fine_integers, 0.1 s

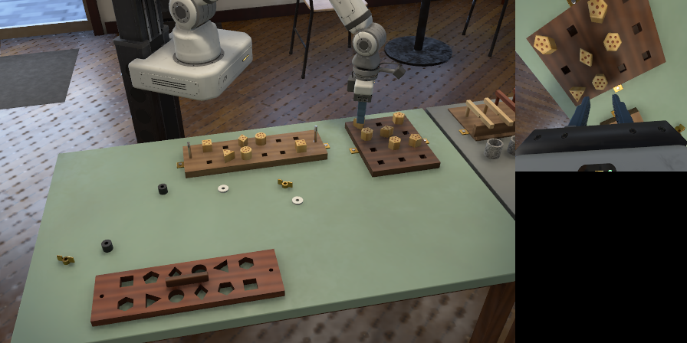R 617 -76 877, 0 0 -100, 17 -99 0, 40. Base. Camera 863 -1296 1642, -34 71 -62, 92 40 -4
61700,-7571,87706,31285,2629,-62,3970,0,0,0

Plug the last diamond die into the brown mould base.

66276,-5195,87265,30957,5284,-4,3970,19,-2,-1
